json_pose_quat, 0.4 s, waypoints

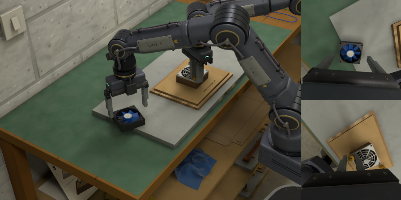R 398 223 81, 0 0 -100, 96 -28 0, 25. L 453 485 74, 0 0 -100, -33 -94 0, 104. Base. Camera -466 1275 986, 58 -56 -59, -71 -70 -4
{"right": {"position": [0.398, 0.223, 0.081], "rotation": [0.001, -0.800, -0.601, 0.000], "gripper": 0.025}, "left": {"position": [0.453, 0.485, 0.074], "rotation": [0.000, -0.986, 0.169, 0.001], "gripper": 0.104}, "base": [0.000, 0.000, 0.000]}

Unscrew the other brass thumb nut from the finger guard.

{"right": {"rotation": [0.001, -0.798, -0.602, 0.000], "gripper": 0.000}}
